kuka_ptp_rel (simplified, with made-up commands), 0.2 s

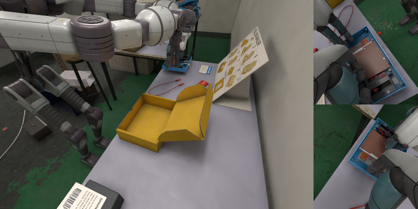R joints 109 -15 -93 58 85 -77 -16, 654 358 87, 0 -48 -88, 0 88 -48, 119, tips 21 -12 152, 30 129 154, 6 130 154. L joints 78 68 -54 80 95 -84 -84, 665 572 48, 0 31 -95, 1 95 31, 9, tips 24 -38 133, 25 -82 137, 8 -54 93. Torso joints 430. Base. Camera 878 -413 533, -29 66 -70, 93 36 -5

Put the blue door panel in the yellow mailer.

R: PTP_REL {A1 0.05, A2 0.08, A3 0.11, A4 0.15, A5 -0.02, A6 -0.13, A7 0.06}
R: GRIP(106.8)
L: PTP_REL {A1 0.01, A2 0.01, A3 0.08, A4 -0.06, A5 0.02, A6 -0.11, A7 -0.05}
L: GRIP(0.0)
L: SET_index({index_x 1.0, index_y 2.4, index_z -0.4})
